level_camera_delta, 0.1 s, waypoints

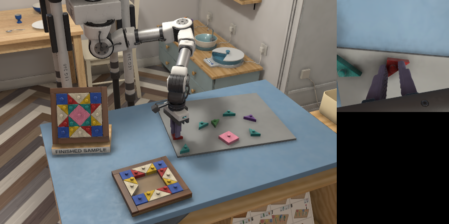R 40 897 1233, 0 100 1, -54 0 84, 20. Base. Camera 936, 1 54 84, 100 -1 0

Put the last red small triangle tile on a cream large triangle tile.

R500501500500499500500 B500500500
